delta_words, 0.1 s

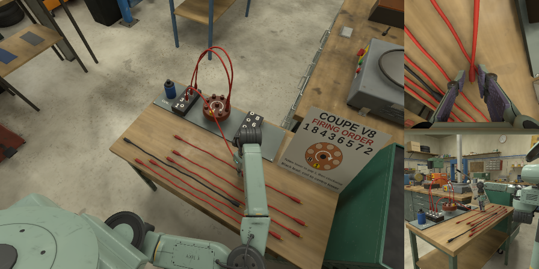R 166 813 292, 7 99 -12, 88 0 47, 27. Base. Camera 851, -1 86 51, 100 1 0

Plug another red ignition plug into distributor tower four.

R down 12 cw 1
